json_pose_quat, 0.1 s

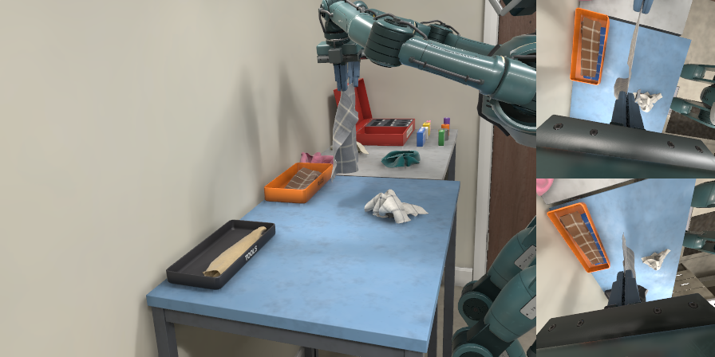R 520 -134 328, -2 28 -96, -100 -1 2, 2. L 514 11 337, 0 -22 -98, -100 1 0, 2. Base. Camera 124 1398 499, 40 -87 -28, -92 -40 -7
{"right": {"position": [0.520, -0.134, 0.328], "rotation": [0.093, -0.703, 0.697, 0.106], "gripper": 0.002}, "left": {"position": [0.514, 0.011, 0.337], "rotation": [0.077, 0.699, -0.707, 0.078], "gripper": 0.002}, "base": [0.000, 0.000, 0.000]}

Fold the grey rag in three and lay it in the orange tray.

{"right": {"position": [0.520, -0.136, 0.327], "rotation": [0.090, -0.704, 0.697, 0.103], "gripper": 0.000}, "left": {"position": [0.515, 0.014, 0.336], "rotation": [0.073, 0.702, -0.705, 0.076], "gripper": 0.005}}
